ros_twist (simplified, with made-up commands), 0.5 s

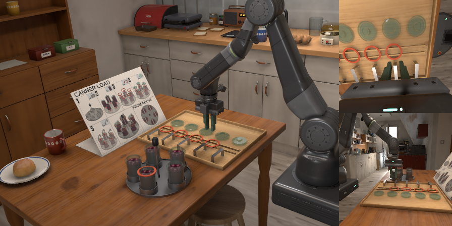R 510 -4 860, -1 1 -100, -100 0 1, 21. Base. Camera -292 1112 1536, 62 -68 -40, -76 -65 -8

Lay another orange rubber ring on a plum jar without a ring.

twist: {linear: {x: 0.004, y: -0.025, z: -0.066}, angular: {x: 0.00, y: 0.00, z: 0.00}}
gripper: {position: 0.021}
cmd_vel: {linear: {x: 0.000, y: 0.000}, angular: {z: 0.000}}
